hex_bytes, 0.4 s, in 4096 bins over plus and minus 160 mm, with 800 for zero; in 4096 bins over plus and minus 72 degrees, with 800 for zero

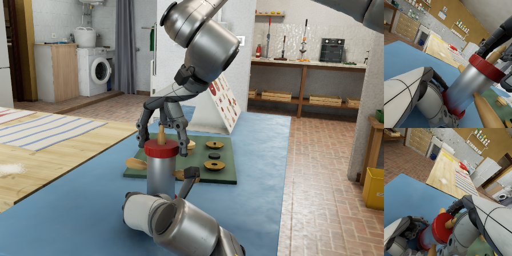R -52 233 676, 2 100 0, -80 1 60, 85, tips 10 1 134, 26 101 136, 7 102 136, -11 44 71. L -59 355 660, 22 39 90, 97 -4 -22, 45, tips 12 -8 134, 17 -90 136, 7 -48 67, -11 -47 60. Base. Camera 381, 1 27 96, 100 -4 0

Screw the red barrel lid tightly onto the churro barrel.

7F78028027FA7F53652DE80080080080080080080080080080080080080380180A800800800B5C800800800800800800800800800800800800800800800
